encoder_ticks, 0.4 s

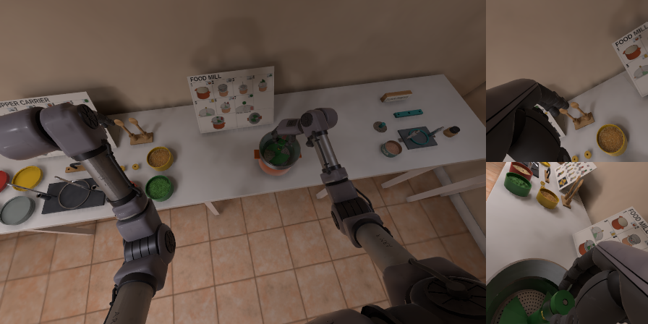R joints 21 19 83 47 -80 -49, 550 -327 193, -1 1 -100, 66 75 0, 29, tips 15 24 124, 22 68 125, 5 68 125, -11 40 66, -27 38 59. L joints 42 -6 102 -7 -107 -1, 602 236 462, 0 0 -100, -100 0 0, 96, tips 15 12 123, 26 -105 124, 5 -106 125, -16 -106 122, -40 -102 103. Torso joints 780. Base. Camera 215 -21 930, 38 -14 -92, -35 -94 0
2285,2269,2989,2586,1133,1485,29,15,24,124,22,68,125,5,68,125,-11,40,66,-27,38,59,2523,1975,3206,1973,836,2033,96,15,12,123,26,-105,124,5,-106,125,-16,-106,122,-40,-102,103,780,0,0,2048

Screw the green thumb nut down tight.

2185,2152,3105,2151,1273,2072,8,18,52,114,21,54,121,5,54,120,-11,40,61,-27,38,56,2523,1975,3206,1972,837,2033,96,15,12,123,26,-105,124,5,-106,125,-16,-106,122,-40,-102,103,780,0,0,2048
